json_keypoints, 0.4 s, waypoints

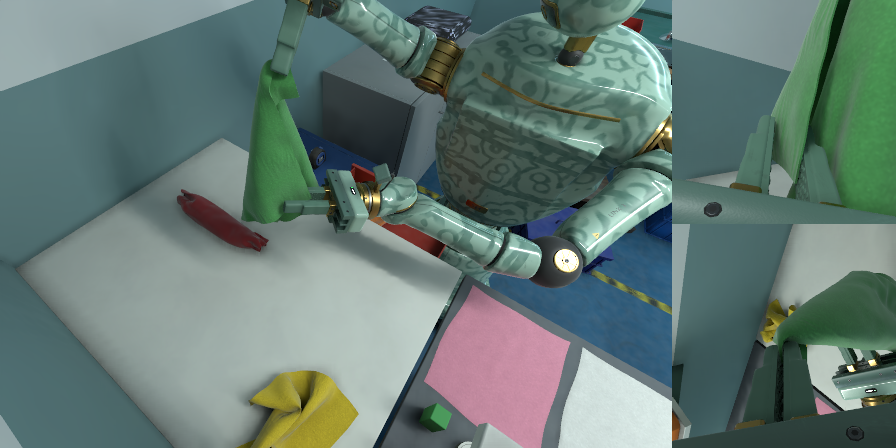R 597 -264 1234, 63 8 -77, -61 -56 -56, 2. L 627 -247 1030, 77 -59 25, -61 -79 0, 16. Base. Camera 854 4 1405, -50 -34 -79, -61 79 4
{"right": {"points": [521.3, -273.4, 1326.5, 603.6, -257.7, 1239.9, 589.8, -270.3, 1227.4]}, "left": {"points": [534.3, -176.6, 999.9, 615.7, -261.5, 1029.6, 637.7, -232.7, 1029.5]}, "base": [0.0, 0.0, 0.000]}

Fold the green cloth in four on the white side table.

{"right": {"points": [522.0, -273.3, 1327.4, 604.1, -257.7, 1240.5, 590.4, -270.4, 1228.2]}, "left": {"points": [518.3, -164.0, 984.0, 599.4, -248.6, 1015.2, 621.4, -219.8, 1015.1]}, "base": [-0.1, 0.0, 0.000]}
